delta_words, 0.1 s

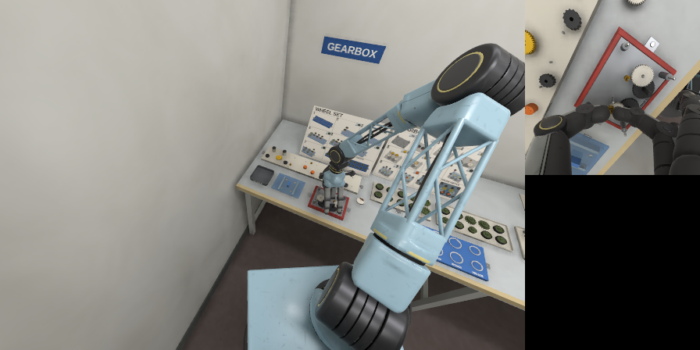R 327 882 596, 0 100 -3, 6 -3 -100, 3, tips 0 -16 158, 30 111 167, 0 10 160, -30 111 167. Base. Camera 930, 0 78 63, 100 0 0

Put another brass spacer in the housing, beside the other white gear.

R right 3 down 5 near 5 ccw 1 close 3t500501499i500501499m500497498r500501500 B500500500
